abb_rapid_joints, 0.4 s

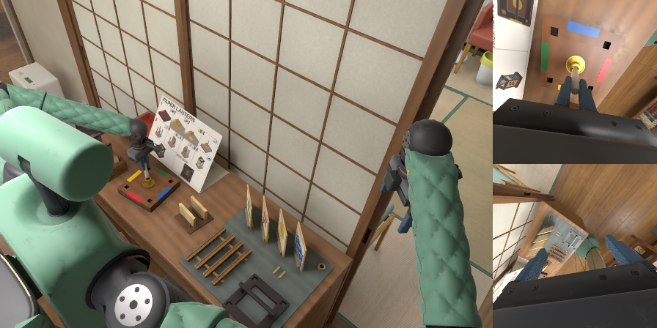R joints 111 74 -82 111 -74 113 -97, 619 -479 681, 0 0 -100, -67 -75 0, 110. L joints 68 83 -97 119 72 -66 -40, 540 509 154, 1 0 -100, -99 -17 0, 15. Torso joints 849. Camera -52 -600 1392, 53 46 -71, 69 -73 4
T_ROB_R: MoveAbsJ [110.5,74.0,-82.5,111.3,-73.8,112.7,-97.3], vmax, fine, tool0;
T_ROB_R: g_MoveTo 110.0;
T_ROB_L: MoveAbsJ [67.5,83.0,-96.7,119.4,72.1,-65.8,-39.7], vmax, fine, tool0;
T_ROB_L: g_MoveTo 14.8;
Set_torso [849.2];

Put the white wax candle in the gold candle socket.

T_ROB_L: MoveAbsJ [67.2,82.7,-96.8,119.1,71.7,-65.4,-39.5], vmax, fine, tool0;
T_ROB_L: g_MoveTo 0.0;
